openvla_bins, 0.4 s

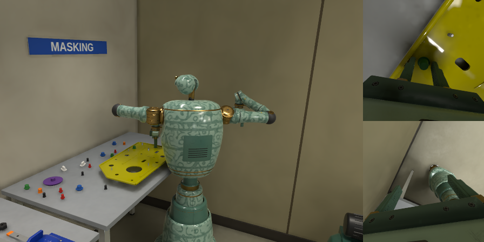R 433 17 2133, -3 97 25, 37 24 -90, 110. L -197 186 2116, -2 97 25, 3 25 -97, 38. Base. Camera 794, 3 -97 -26

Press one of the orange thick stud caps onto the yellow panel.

128 128 128 128 128 128 255 118 105 128 128 128 128 88 128 128 128
